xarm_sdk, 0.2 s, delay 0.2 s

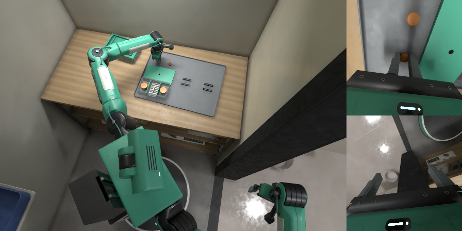R 434 -334 1092, 0 0 -100, -53 85 0, 110. L 491 674 826, 1 0 -100, -73 -68 0, 20. Base. Camera 111 -166 2014, 19 34 -92, 85 -52 -1
right.set_servo_cartesian([433.6, -334.3, 1092.3, 179.9, -0.2, -147.8])
right.set_gripper_position(850)
left.set_servo_cartesian([491.4, 674.5, 825.6, -179.8, -0.3, -46.9])
left.set_gripper_position(155)
base.move(0.0, 0.0, 0.0)

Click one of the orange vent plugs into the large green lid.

right.set_servo_cartesian([433.7, -334.4, 1092.2, 179.9, -0.2, -147.8])
left.set_servo_cartesian([491.0, 674.7, 840.3, -179.7, -0.4, -46.9])
left.set_gripper_position(0)
base.move(-0.1, 0.0, 0.0)
